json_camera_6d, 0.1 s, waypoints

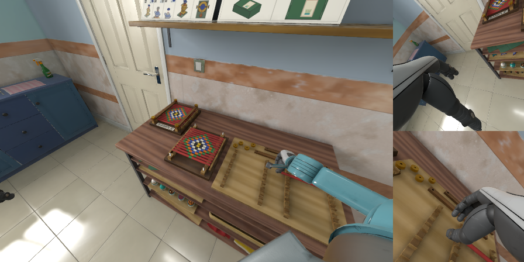R 374 163 622, 7 65 75, 46 -69 56, 27, tips 15 26 124, 24 67 125, 6 68 125. L -430 191 279, 0 76 65, 37 61 -70, 96, tips 15 12 123, 21 -106 124, 4 -106 125. Base. Head -22 41. Camera 1432, 0 -76 -65
{"right": {"position": [0.374, 0.163, 0.622], "rotation": [-0.887, -0.307, 0.346, 0.457, -0.693, 0.558], "gripper": 0.027, "thumb": [0.015, 0.026, 0.124], "index": [0.024, 0.067, 0.125], "middle": [0.006, 0.068, 0.125]}, "left": {"position": [-0.430, 0.191, 0.279], "rotation": [0.929, -0.242, 0.279, 0.369, 0.608, -0.703], "gripper": 0.096, "thumb": [0.015, 0.012, 0.123], "index": [0.021, -0.106, 0.124], "middle": [0.004, -0.106, 0.125]}, "base": [0.000, 0.000, 0.000], "head": [-0.379, 0.713]}

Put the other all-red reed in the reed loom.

{"right": {"position": [0.458, 0.178, 0.604], "rotation": [-0.881, -0.310, 0.356, 0.468, -0.676, 0.569], "gripper": 0.027, "thumb": [0.015, 0.026, 0.124], "index": [0.024, 0.068, 0.126], "middle": [0.006, 0.068, 0.125]}, "left": {"position": [-0.430, 0.191, 0.280], "rotation": [0.929, -0.241, 0.280, 0.369, 0.607, -0.704], "gripper": 0.096, "thumb": [0.015, 0.012, 0.123], "index": [0.021, -0.106, 0.124], "middle": [0.004, -0.106, 0.125]}, "base": [0.000, 0.000, 0.000], "head": [-0.362, 0.711]}
